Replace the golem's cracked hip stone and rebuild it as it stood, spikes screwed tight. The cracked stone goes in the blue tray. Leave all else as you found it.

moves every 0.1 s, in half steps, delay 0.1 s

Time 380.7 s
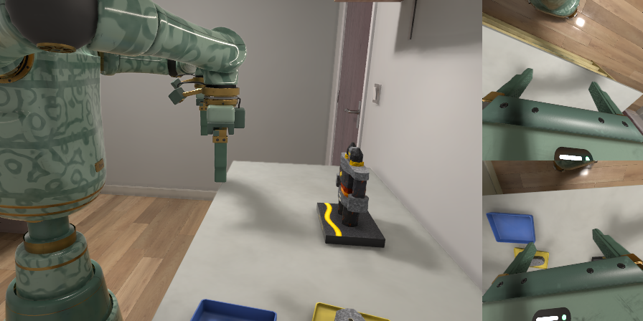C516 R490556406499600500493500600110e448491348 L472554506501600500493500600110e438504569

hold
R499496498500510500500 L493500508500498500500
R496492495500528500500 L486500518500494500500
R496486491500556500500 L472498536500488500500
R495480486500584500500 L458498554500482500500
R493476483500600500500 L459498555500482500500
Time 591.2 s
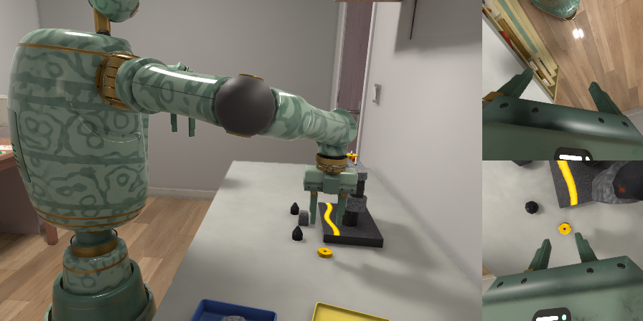C516 R549596427499600500599501487047e501521377 L443568569501600501432500573110e381510606

R497518500
hold
R500498500
hold
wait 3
R502514496
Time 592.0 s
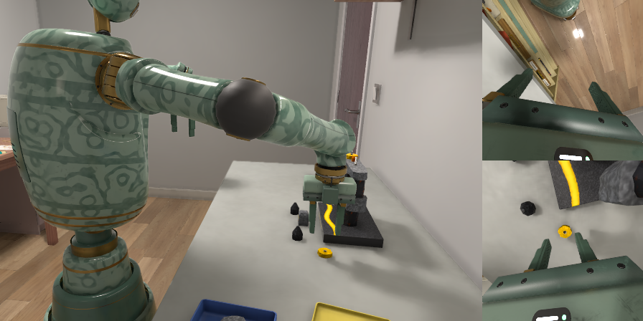C516 R549598427500600500599500486047e501521377 L443568569501600501432500573110e381510606

R505530494
R505548494
R505556496502502499500
R502544499
R499526498
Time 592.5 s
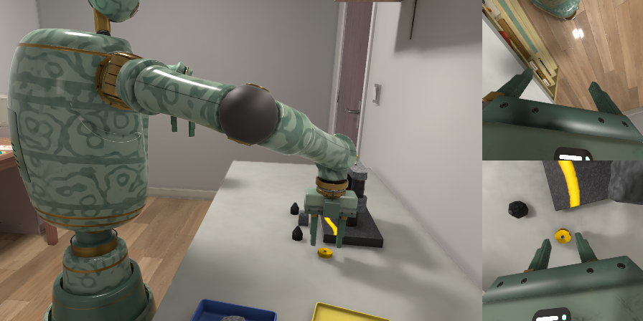C516 R550607426500600500599500486047e502524379 L443568569501600501432500573110e381510606

hold
hold
R500498500
R500498500500500500482
hold
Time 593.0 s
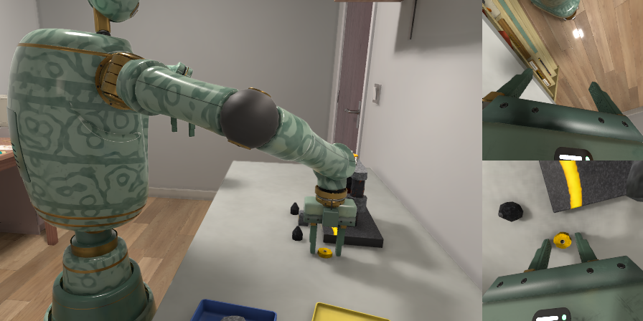C516 R550610425500600500599500486041e503525380 L443568569501600501432500573110e381510606

hold
hold
R500500500500500500493
R500500500500500500504
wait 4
R498480501
R499458498
R499428498
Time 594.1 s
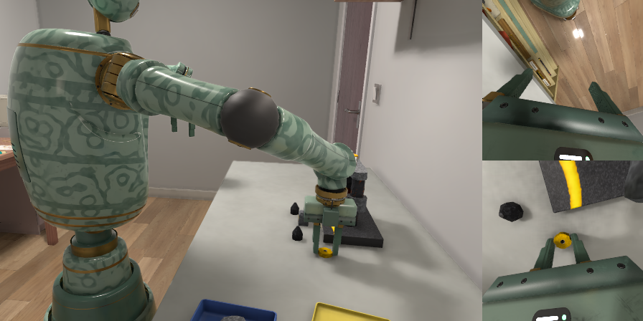C516 R551608426500600500599500486033e502524379 L443568569501600501432500573110e381510606

R500404500
R501392502
R504390505
R507390510
R513390518
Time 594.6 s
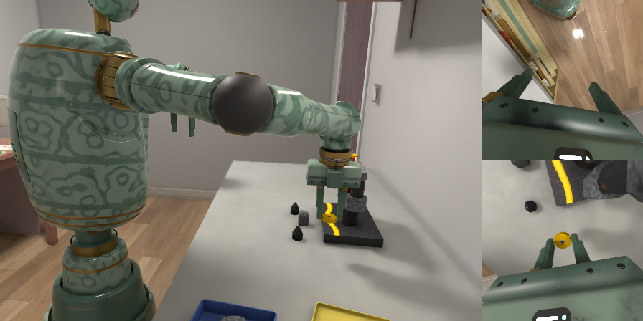C516 R551582426500600501599500486033e500518376 L443568569501600501432500573110e381510606

R522396526
R530400537e533476541
R541412549e543470558
R550424560
R558446569
